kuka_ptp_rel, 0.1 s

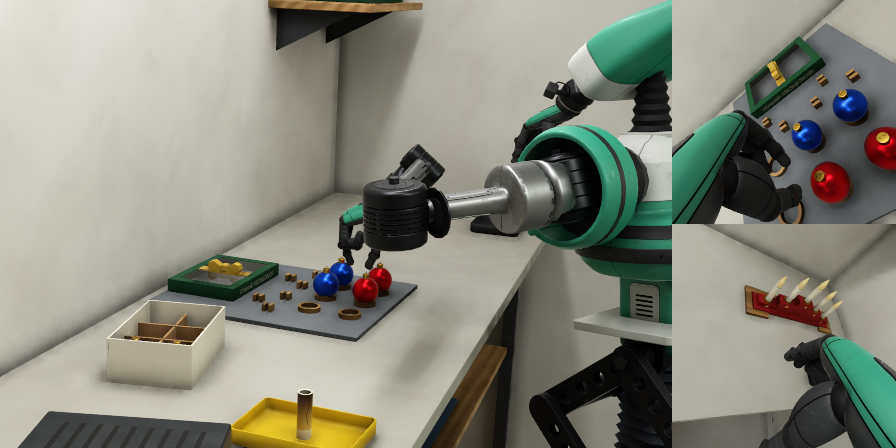R joints -3 124 25 124 95 -55 54, 470 -239 237, 0 0 -100, 100 0 0, 96, tips 15 -12 123, 21 106 124, 4 106 125, -13 107 122, -28 104 102. L joints 74 77 -68 135 46 -89 84, 450 282 101, 4 2 -100, -88 -47 -5, 11, tips 15 -29 125, 15 -65 126, 7 -43 74, -10 -40 66, -22 -39 60. Torso joints 236. Base. Camera -927 1533 609, 74 -64 -23, -65 -76 4

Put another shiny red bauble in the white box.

R: PTP_REL {A1 0.09, A2 -0.01, A3 0.00, A4 0.10, A5 -0.02, A6 -0.05, A7 0.08}
L: PTP_REL {A1 -0.35, A2 -1.31, A3 -0.31, A4 -0.29, A5 -0.85, A6 -0.58, A7 0.69}
L: GRIP(10.4)
